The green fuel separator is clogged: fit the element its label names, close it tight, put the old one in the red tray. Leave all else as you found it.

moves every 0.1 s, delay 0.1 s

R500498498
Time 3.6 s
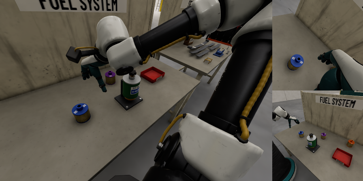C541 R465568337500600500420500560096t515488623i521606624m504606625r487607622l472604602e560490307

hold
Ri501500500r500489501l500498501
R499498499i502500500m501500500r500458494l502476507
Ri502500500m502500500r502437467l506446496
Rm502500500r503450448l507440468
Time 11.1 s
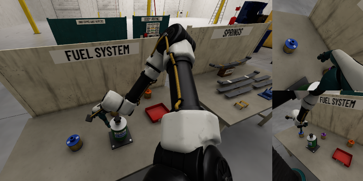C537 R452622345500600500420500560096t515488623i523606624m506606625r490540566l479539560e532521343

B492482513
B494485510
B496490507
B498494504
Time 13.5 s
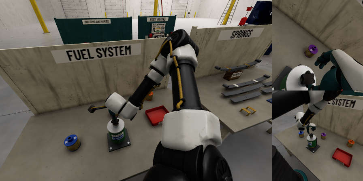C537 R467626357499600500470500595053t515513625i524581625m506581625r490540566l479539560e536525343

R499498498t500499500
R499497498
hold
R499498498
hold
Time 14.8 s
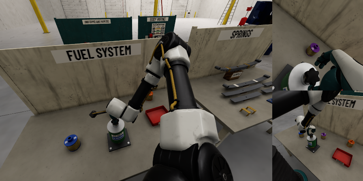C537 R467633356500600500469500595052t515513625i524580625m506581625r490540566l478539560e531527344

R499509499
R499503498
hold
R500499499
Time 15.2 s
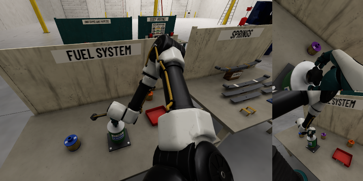C537 R467637356500600500469500595052t515513625i524580625m506581625r490540566l478539560e526528345

Rt500506500i500494500m500494500
Rt500512500i500488500m500488500
Rt500512500i500488500m500488500
Rt500504500i500499500m500496500
Rt501511498i499495499m500496498r500501499l500500499
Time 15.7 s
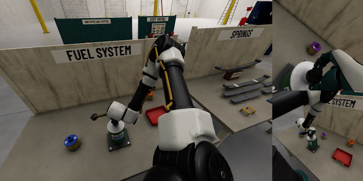C537 R467637357500600501469499595039t515519625i524573626m506573626r490540566l478539560e526529345

Rt502523494i499490497m500491496r500500497l501500497
Rt503531490i498484496m500486494
Rt503529491r500500497l501501497
Rt503531490i498481496m499483495r500500497l501500497
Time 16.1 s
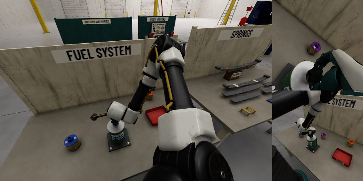C537 R467637356500600500469500595037t515521624i524574625m507574625r490540563l479539557e526529345

Rr500500497l500500498
Rr500500497l500500498
hold
R500498498500495500500r500501497l500501498
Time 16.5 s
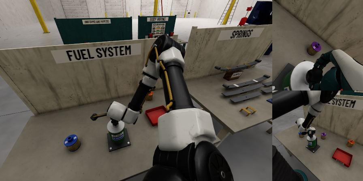C537 R467637356500600501469500595037t515521625i524573626m506573625r491540560l479539554e526529345

R500498498500487500500
R500498499500475500500
R500498499499464500500r499501499l500501499
R500498498500458500500
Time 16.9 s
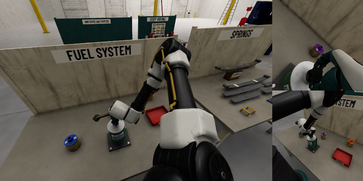C537 R467637356500600500449500586037t516520625i523573626m506573625r491541558l479540552e541536345

R500499498500458501500
R500499498500462501500t501532489r500501499l500501499
R499498499500468500500
R499498499500474500500
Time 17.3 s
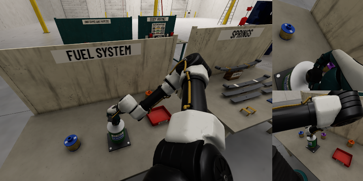C537 R467637356500600500415500553037t516521625i523573626m506573625r490542557l478542552e555545342

R499498499500484500500
hold
hold
hold
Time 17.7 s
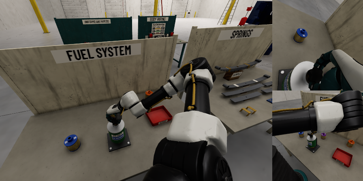C537 R467637356500600500405499531037t516521624i523573626m506573625r490542556l478542551e558547341

R498498499t500524493i499486496m500488496
R497498500t500508499i500495499m500496499
R495498500t500499500i500501500m500501500
R494498501t500498500i500504500m500504500
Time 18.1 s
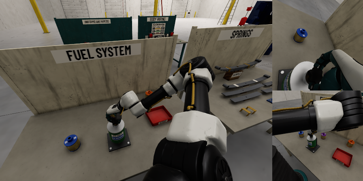C537 R466637356500600500405500531039t516519625i524573626m506573625r490542556l478542551e557546341

R493498501t500497499i500506500m500506500
R492498502t499499499m500504500r500500503l501498502
R494498504500504500500i500502500r500499504l500499503
R498498507500508500500t499505500r500498507l501498505
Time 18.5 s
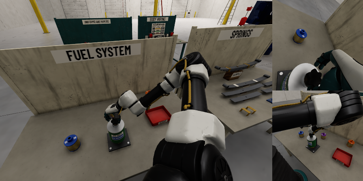C537 R464637357500600500405500531053t516510624i524578626m506578625r490542558l478541552e553543343

R500498509500511500500t498509500i500499500l500499503
R501498510500512500500t497511500r500499505l501498503
R500499511500512500500t497513500r500500502l501499503
R498498511500512500500t498514499r500500502
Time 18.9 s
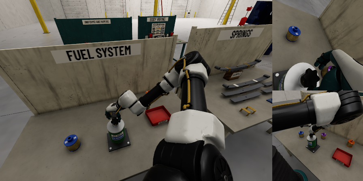C537 R465637361500600500410500544053t515509625i524578626m506578625r490540565l479539557e552542343

R496498510500512500500t500514499l500500502
R495499508500512500500t503513499
R493499507500512500500t505512499
R492498506500511500500t506510499
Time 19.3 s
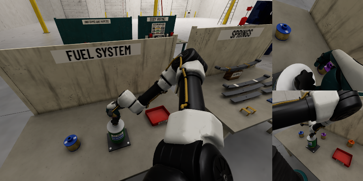C537 R464637365500600500419500559045t509518624i524578626m506578625r490540566l479539559e547539344

R489498504500508500500t508508500
R487499501t509505500
R485499498t509501501
R485499495t508497501
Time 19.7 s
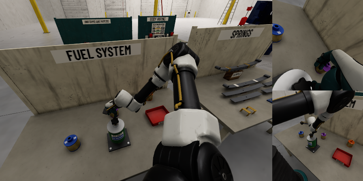C537 R461636367500600500423499564036t513526623i524578626m506578625r490540566l479539559e540535345

R486499490t507494501
R489499486t505492501
R495499480t503491501
R500499477t501490501
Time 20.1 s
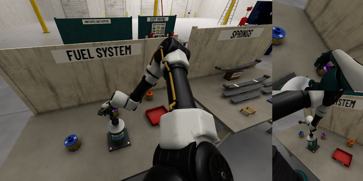C537 R456636363500600500423500564038t519524624i524578626m506578625r490540566l479539559e531530345

R507499477500500500500t500489501
R513499481t498488501
R518500488t495489500
R520499496t493491500
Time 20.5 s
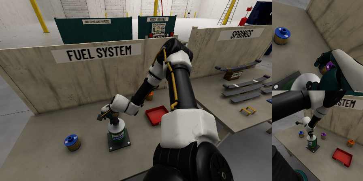C537 R459636357500600500423500564045t522517625i524578626m506578625r490540566l479539559e535532345

R518499504t492494499
R516499510t491497500
R511499515t491501500
R505499518t492505500
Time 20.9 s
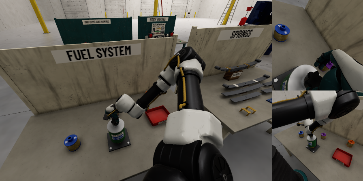C537 R465636360500600500424500564057t516506624i524578626m506578625r490540566l479539559e549540344

R497498518t495508499
R490498516t497510499
R484498512t500512500
R479498506t503512500
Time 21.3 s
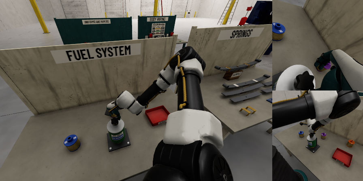C537 R464636365500600500423500564054t508509624i524578626m506578625r490540566l479539559e546538344

R478499497t507511500
R479499489t509508500
R486499482t510503501
R494499477t510498501
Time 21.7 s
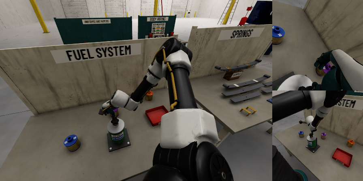C537 R456636365500600500423500564038t510524623i524578626m506578625r490540566l479539559e534531345

R504499477t508495501
R511499478t505492501
R516499484t501490501
R518500491t498488501
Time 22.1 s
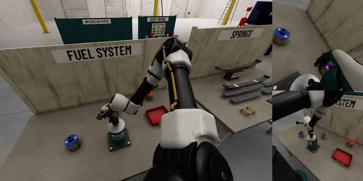C537 R458636358500600500423500564038t522525623i524578626m506578625r490540566l479539559e534531345

R519499501t495489501
R518499508t493491501
R514499513t492494501
R509500517t491500500
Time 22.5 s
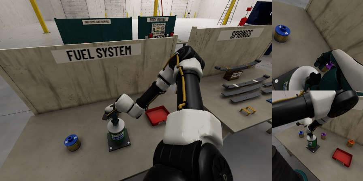C537 R465636359500600500424500564055t521508625i524578626m506578625r490540566l479539559e548539344

R502499519t490505500
R495499518t491509499
R487499514t495511499
R481499510t499512499
